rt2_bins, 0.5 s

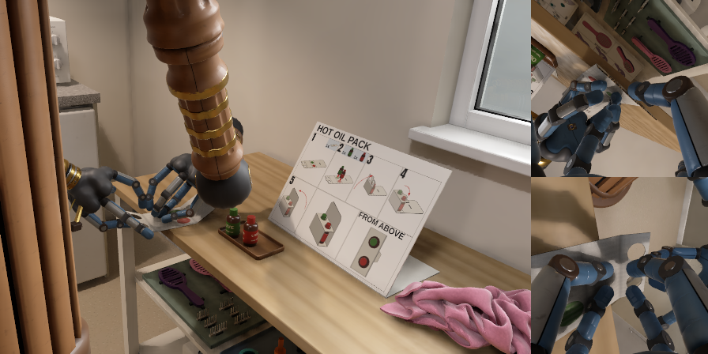R 526 -12 30, -52 49 -71, 12 86 50, 31, tips 0 -24 178, 26 0 179, 0 26 179, -25 1 179. L 477 36 40, 55 -53 -64, -47 44 -77, 36, tips 0 29 179, 146 0 157, 0 -27 179, -146 0 157. Base. Camera -530 -529 603, 91 20 -37, 24 -97 6

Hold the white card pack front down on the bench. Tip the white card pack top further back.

0 128 128 128 128 128 128 211 128 127 128 128 128 128 128 128 128 128 128 128 128 128 129 128 128 128 209 128 127 127 128 128 128 128 128 128 128 128 128 128 128 128
